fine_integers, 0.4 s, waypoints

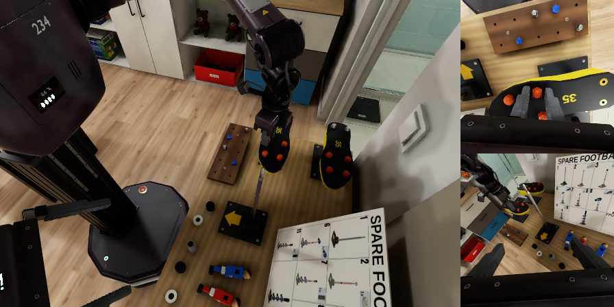R 370 -241 334, 53 64 -56, 56 -76 -33, 110. L 548 166 150, 0 0 -100, 34 94 0, 24. Base. Camera 551 -282 669, -15 57 -81, 97 25 0
36976,-24091,33420,-23021,-5510,-10112,11000,54755,16618,14985,-5355,-30950,36,2424,0,0,0

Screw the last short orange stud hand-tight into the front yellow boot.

37003,-24136,33412,-23025,-5526,-10126,11000,54669,16631,14999,-3863,-31161,23,924,-51,54,5
